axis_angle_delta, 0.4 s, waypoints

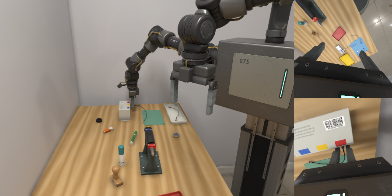R 48 -794 53, -3 -4 -100, -64 -76 5, 19. L 451 -73 387, 0 0 -100, 0 100 0, 110. Base. Camera 964 262 635, -66 -66 -36, -71 71 0

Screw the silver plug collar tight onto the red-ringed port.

right position: 0.3 0.1 -0.1; rotation: -0.76 0.65 0.00 30.4; gripper: 1.3
left position: 0.0 0.0 0.0
base: -0.1 0.0 0.0
